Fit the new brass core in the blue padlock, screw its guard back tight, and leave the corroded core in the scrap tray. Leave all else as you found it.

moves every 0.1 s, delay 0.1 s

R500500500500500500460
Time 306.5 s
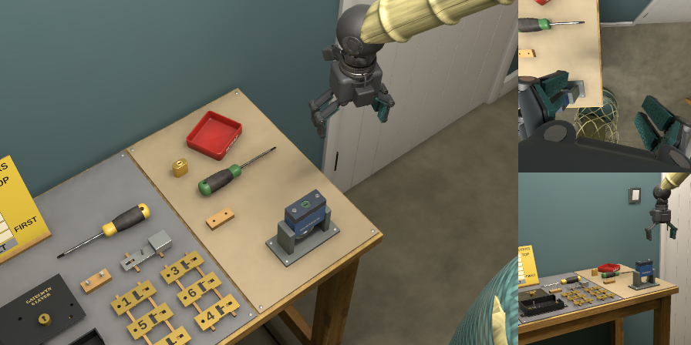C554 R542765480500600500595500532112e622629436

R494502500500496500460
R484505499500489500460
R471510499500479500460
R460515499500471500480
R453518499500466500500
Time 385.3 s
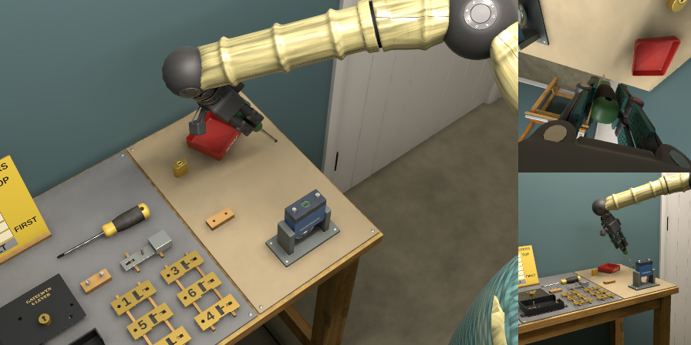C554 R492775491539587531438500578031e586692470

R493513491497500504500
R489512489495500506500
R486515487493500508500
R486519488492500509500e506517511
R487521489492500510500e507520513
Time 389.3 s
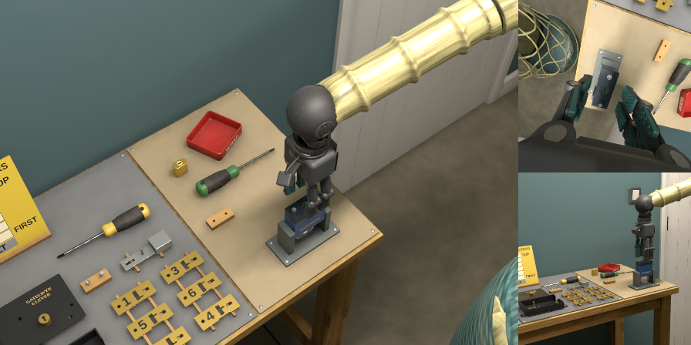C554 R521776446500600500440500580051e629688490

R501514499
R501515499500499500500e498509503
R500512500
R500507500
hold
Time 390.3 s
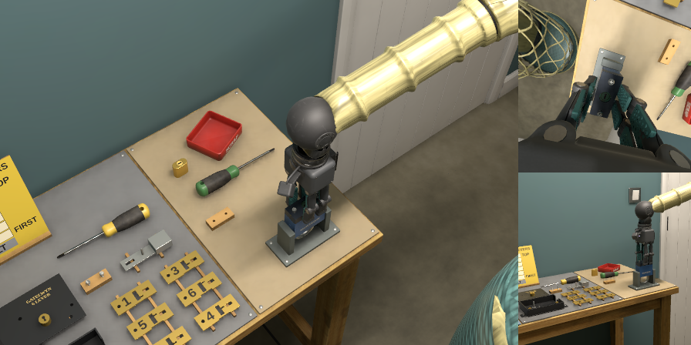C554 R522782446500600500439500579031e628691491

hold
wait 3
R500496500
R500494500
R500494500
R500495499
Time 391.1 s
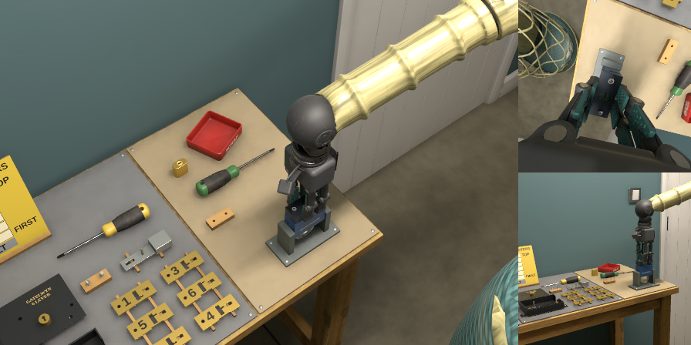C554 R522781446500600500439500579032e628691490

R500496500
R500498500
hold
hold
R499489499500501500500e502497499
R498480500500504500500e502492497
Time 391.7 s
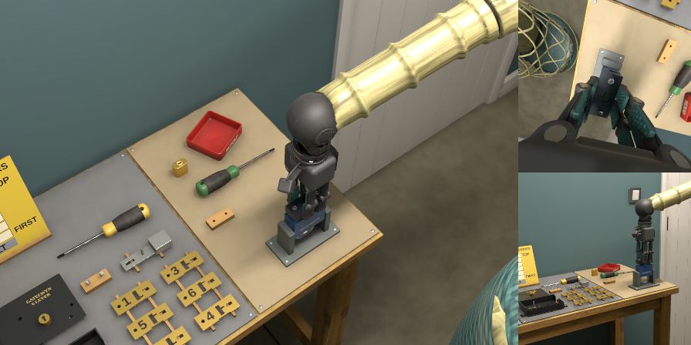C554 R522780446500600500439500579032e629690490

R493481502500512500500e497489495
R484489504500520500500e488490493
R470501507500527500500e475495490
R460511510500532500500e465500488
R455515512501534500500e460503487
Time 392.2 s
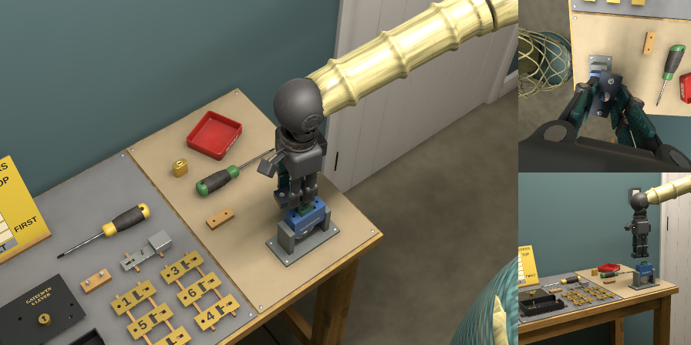C554 R514774447500600500465500593032e624686487

R454516512501534501500e459505486
R453517512501534501500e459508485
R454518512501534501500e459511484
R460522510501534501500e463511484
R469527508501534501500e469511486
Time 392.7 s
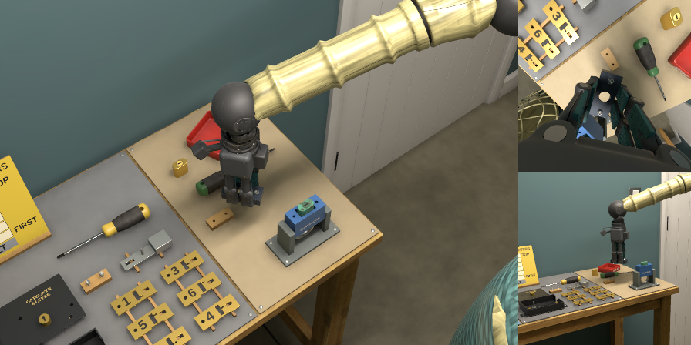C554 R489783454501600499529500596032e601690479

R481533505501532501500e477511490
R491538503501530501500e483512494
R497532501501523501500e490509497
R500520500501515501500e495504498
R501509499
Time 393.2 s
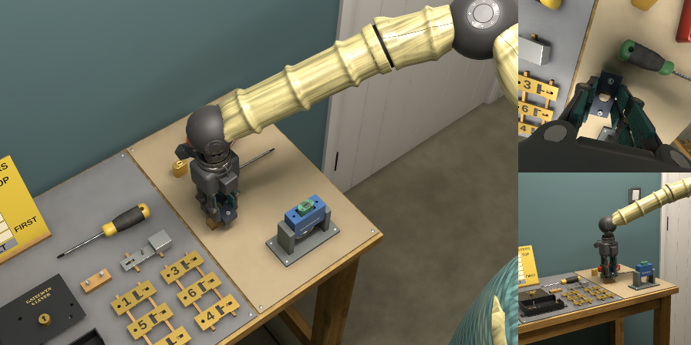C554 R479801456500600500576500565032e588697474

R501503499500502500500
hold
hold
hold
hold
R500499500
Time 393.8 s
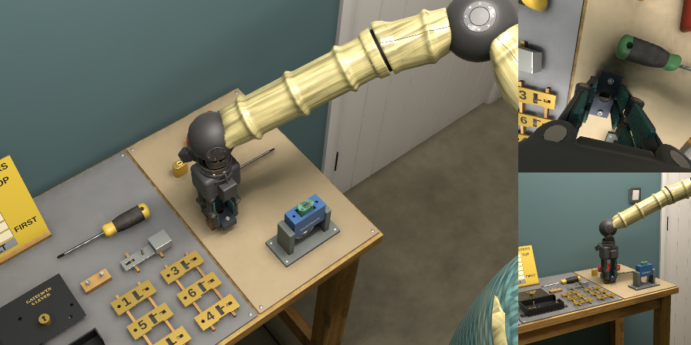C554 R479804456500600500580500560032e588697474

R500501500
R500506499
R500507498500499500513
hold
R501500500
hold
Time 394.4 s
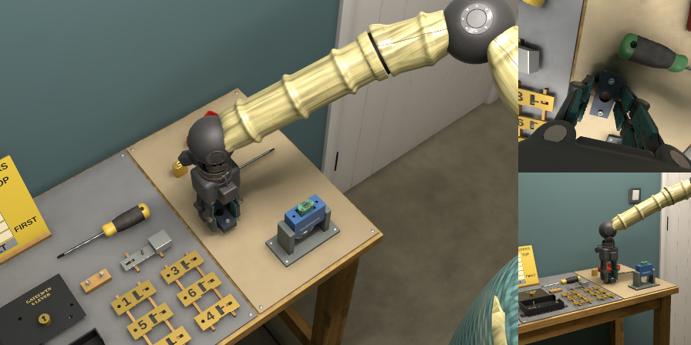C554 R479806456500600500579500561045e587698473

hold
hold
R500488500
R501475499500498500500e507488500
R509469497500486500500e515487505
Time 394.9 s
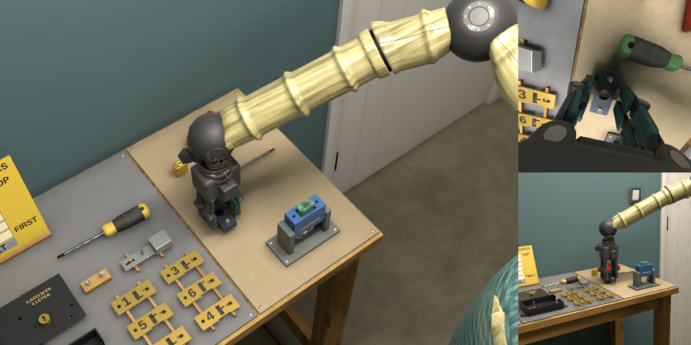C554 R479802456500600500579500561045e587697473

R518469495500473500495e523487510
R530470493500465500500e532486514
R541471490499461499500e540486517
R546472489499460499500e543487517
R546473488499460499500e544489516
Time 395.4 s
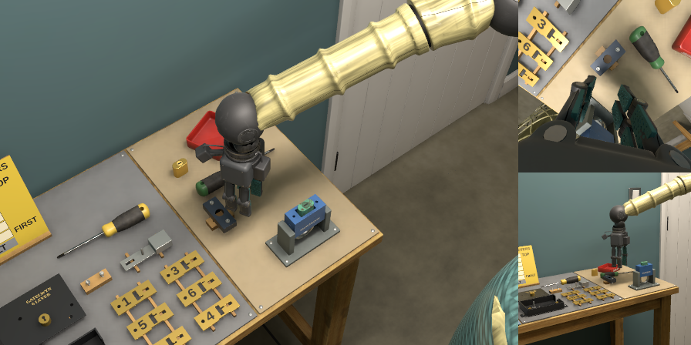C554 R495786452500600500532500595040e602689479

R546474488499460499500e542492514
R545475489500460499500e541495513
R539483490499462499500e536502513
R531494492499465499500e526507511
R518504495499473499500e514510508
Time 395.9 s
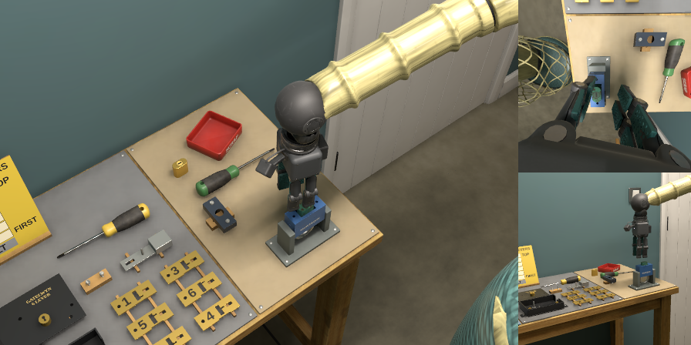C554 R518774447499600500460499591040e626685487

R508510497500482499500e504512506
R502509499500491499500e499508503
hold
hold
R500500499
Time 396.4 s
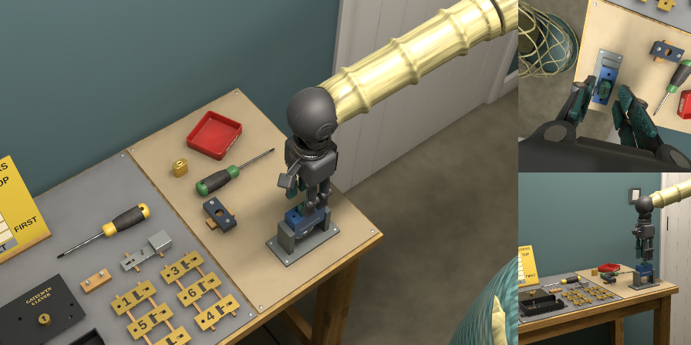C554 R522777446500600500439500580040e629689490

hold
hold
R500506500
R500512500
R500513499
R500510499
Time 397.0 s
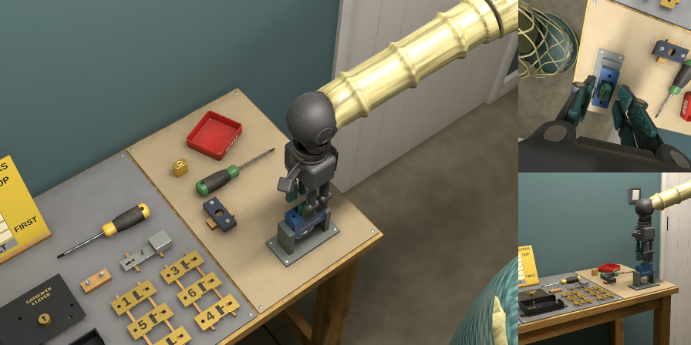C554 R522780446500600500440500580040e629690490

R500505500
R500502500
hold
R500500500500501500467
hold
